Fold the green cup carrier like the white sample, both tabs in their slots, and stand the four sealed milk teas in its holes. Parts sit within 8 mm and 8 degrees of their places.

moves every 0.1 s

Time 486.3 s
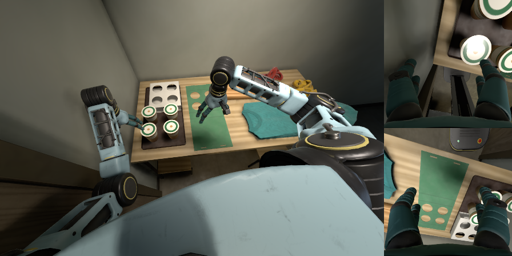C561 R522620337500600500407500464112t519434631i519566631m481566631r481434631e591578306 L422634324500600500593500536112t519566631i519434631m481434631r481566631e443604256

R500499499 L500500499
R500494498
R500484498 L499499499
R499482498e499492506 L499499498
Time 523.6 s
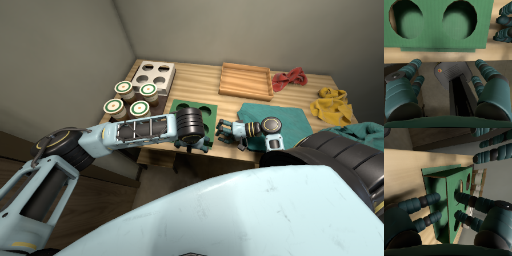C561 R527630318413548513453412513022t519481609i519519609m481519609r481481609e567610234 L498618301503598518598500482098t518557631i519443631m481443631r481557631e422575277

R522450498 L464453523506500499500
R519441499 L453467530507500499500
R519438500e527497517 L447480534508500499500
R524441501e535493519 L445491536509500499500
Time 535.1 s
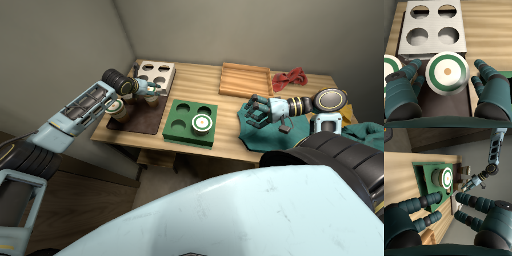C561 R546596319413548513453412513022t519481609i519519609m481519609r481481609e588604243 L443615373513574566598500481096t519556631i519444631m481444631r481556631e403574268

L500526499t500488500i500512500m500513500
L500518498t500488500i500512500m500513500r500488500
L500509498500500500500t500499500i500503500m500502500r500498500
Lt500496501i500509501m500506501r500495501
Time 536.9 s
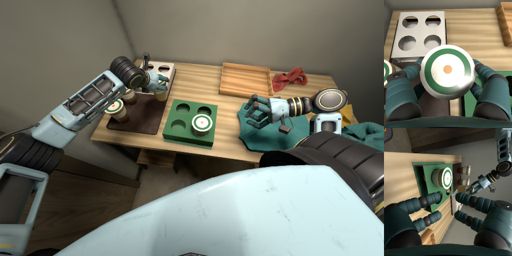C561 R546597318413548513453412513022t519481609i519519609m481519609r481481609e588604243 L461602367513574566598500481077t519546631i519453631m481458632r481541632e406570271

L563497477e526503514
L563498477e528502514
L562498477e531502514
L562498477e535502514
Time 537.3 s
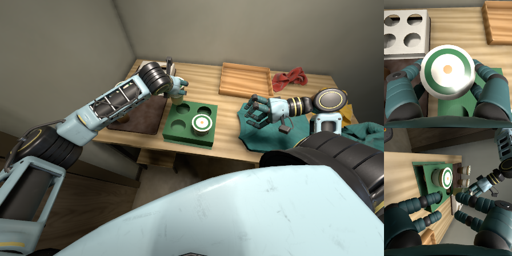C561 R546596318413548513453413513022t519481609i519519609m481519609r481481609e588604243 L483602360513574566598500481077t519546631i519453631m481458632r481541632e415571275

L562499476e537501513
L562499476e540500512
L561499477e543499511
L556501479
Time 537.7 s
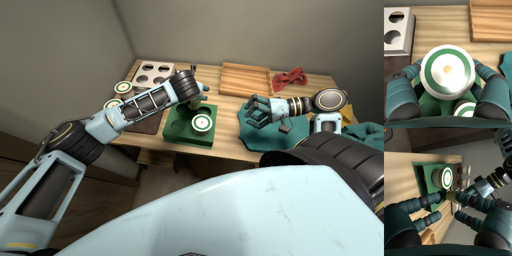C561 R546597318413548513453413513022t519481609i519519609m481519609r481481609e587604243 L504602352513575565598500481077t519546631i519453631m481458632r481541632e428572279

L546504482
L532505486
L517503492
hold
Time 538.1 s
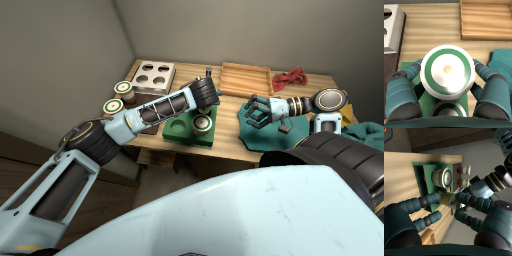C561 R545596318413548513453412513022t519481609i519519609m481519609r481481609e587604243 L514604349513575565598500481077t519546631i519453631m481458632r481541632e437572280

hold
hold
hold
L498507498
L498516498
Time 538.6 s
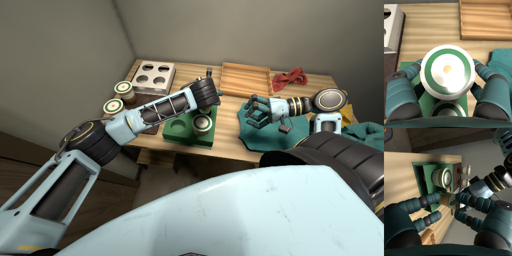C561 R546596318413548513453412513022t519481609i519519609m481519609r481481609e587604243 L514604348513574565598500480077t519546631i519453631m481458632r481541632e438573280

L498526498
L498531498e501512495
L499532498e501511495
L499529498e502509496
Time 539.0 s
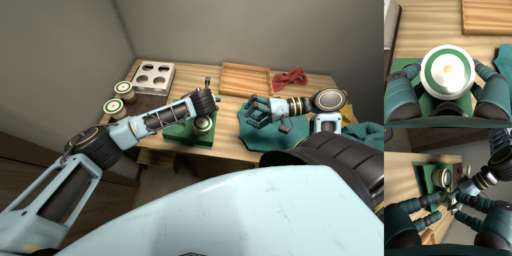C561 R546597318413548513453412513022t519481609i519519609m481519609r481481609e587604243 L514614349513574565598500480077t519546631i519453631m481458632r481541632e438577278

L500524498e502508496
L500517498e502506497
L499509498
hold
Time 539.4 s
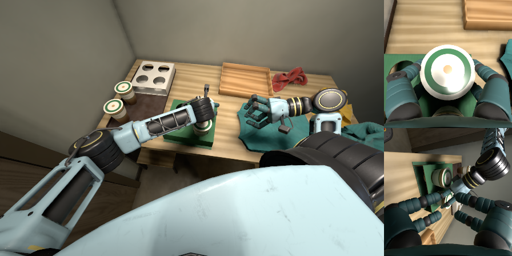C561 R546597318413548513453412513022t519481609i519519609m481519609r481481609e587604243 L514622349513574565598500480077t519546631i519453631m481458632r481541632e438579277

L499500498
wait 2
Lt500495501i500508501m500505500r500495500
Lt500499500i500499500m500501500r500501500
L499498498t500502500i500498500m500498500r500502500
Lt500504500i500496500m500496500r500504500
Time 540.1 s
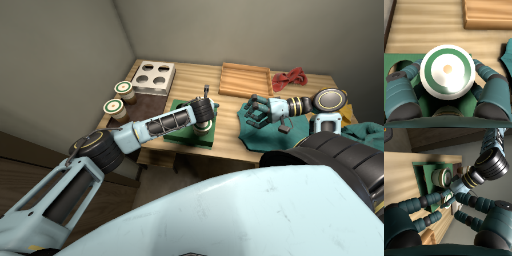C561 R546597319413548513453412513022t519481609i519519609m481519609r481481609e587604243 L514622348513574565598500480081t519548631i519451631m481457632r481542632e438579277

L499497499t500510500i500491500m500487500r500514500
Lt500512500i500488500m500486500r500515500
L500498499t500507500i500495500m500489499r500511499
Lt500501500m500495499
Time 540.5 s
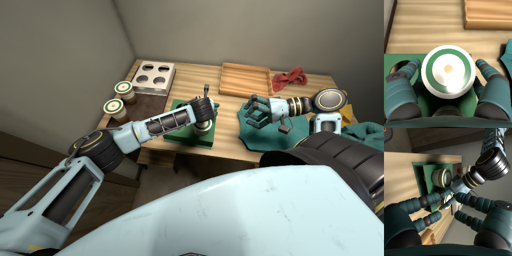C561 R546597319413548513453412513022t519481609i519519609m481519609r481481609e587604243 L514621349513574565598500480102t519559631i519441631m481445632r481555632e438579278

hold
hold
hold
L499485499
L497471499
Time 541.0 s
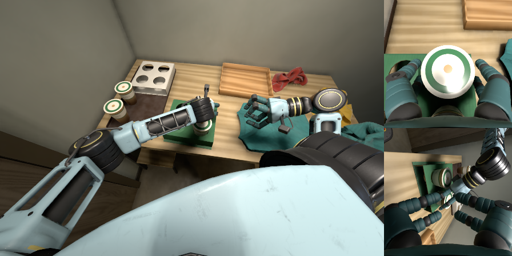C561 R546597319413548513453412513022t519481609i519519609m481519609r481481609e587604243 L514621349513574565598500480099t519558631i519443631m481443631r481557631e438579278

L489456502500499500500e490483507
L477453505500498500500e482481507
L459463510500497500500e471485503
L445479514500496500500e463492497
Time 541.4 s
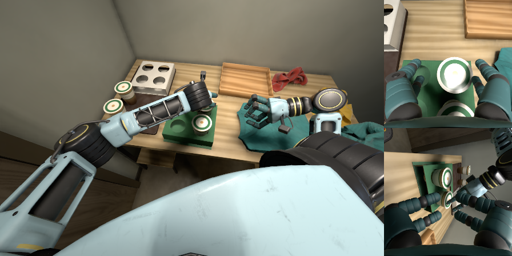C561 R546596319413548513454412513022t519481609i519519609m481519609r481481609e587604243 L508606350513574566598499482099t519558631i519443631m481443631r481557631e432573280

L435493517500495500500e459497492
L432499517500495500500e459499489
L431501517500495501500e461499487
L431502517501495501500e463499486
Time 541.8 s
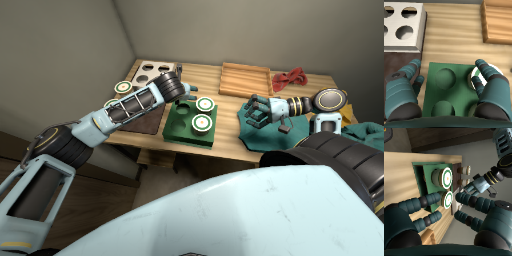C561 R546596319413548513453412513022t519481609i519519609m481519609r481481609e588604243 L486605356509575566599499487099t519558631i519443631m481443631r481557631e419573276

L432502518501494500500e466498485
L432502518500494500500
L431502517500494500500
L431502517500495500500
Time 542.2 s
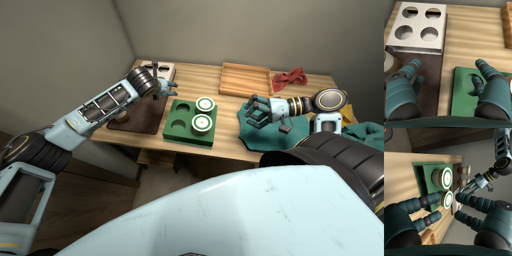C561 R546596319413548513453412513022t519481609i519519609m481519609r481481609e588604243 L463606363505575567600499494099t519558631i519443631m481443631r481557631e408572271

L431502517501495501500e477495486
L431502517500495501500e480493488
L432502517500494501500e483493489
L432501517500494500500e487494492
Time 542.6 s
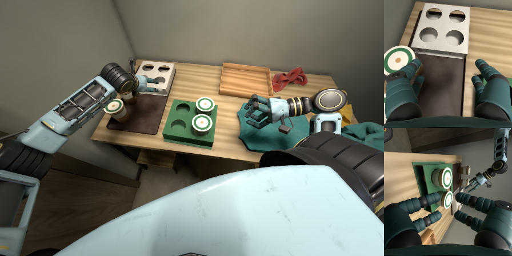C561 R546597319413548513453412513022t519481609i519519609m481519609r481481609e588604243 L440607369501575567600500499099t519558631i519443631m481443631r481557631e401571267

L432501517501494500500e490495494
L433501517501495500500e493495496
L441502514501496500500e496495499
L453501511501496500500
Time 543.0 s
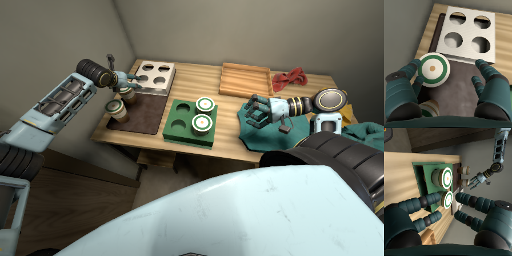C561 R546596319413548513453412513022t519481609i519519609m481519609r481481609e588604243 L418608375497574567600500505099t519558631i519443631m481443631r481557631e398569265

L471500506
hold
hold
hold
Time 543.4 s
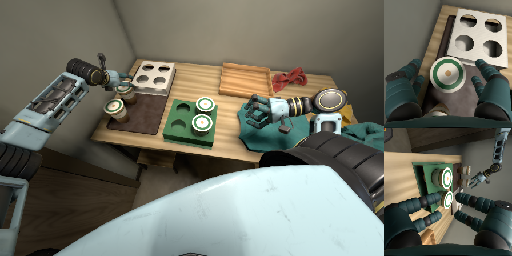C561 R546597318413548513453412513022t519481609i519519609m481519609r481481609e588604243 L411608377495574567600500507099t519558631i519443631m481443631r481557631e397568265

hold
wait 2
L501508500
L501517500499501500500
L501526500
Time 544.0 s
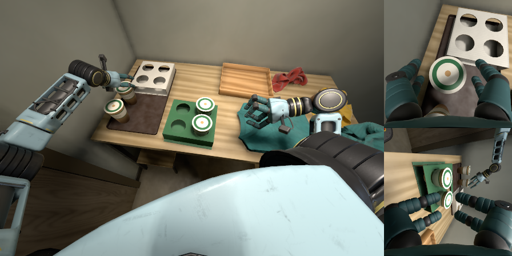C561 R546597319413548513453412513022t519481609i519519609m481519609r481481609e588604243 L411610378495574567600500507099t519558631i519443631m481443631r481557631e398569265

L500531499t499494500i500506500m500506500r500494500
L500531499t499488500i500512500m500512500r500488500
L500527498t500488500m500512500r500488500
L500518498t500488500i500511500m500512500r500488500
